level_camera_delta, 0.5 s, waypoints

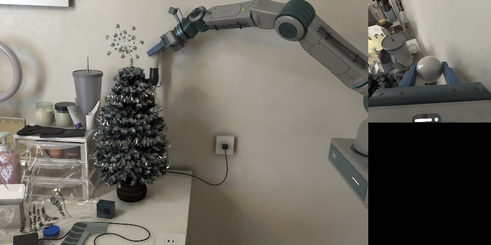R -106 169 1455, -76 57 30, 37 1 93, 55. Camera 668, 1 29 96, 100 -4 0

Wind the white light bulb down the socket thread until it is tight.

R499503500500562499495
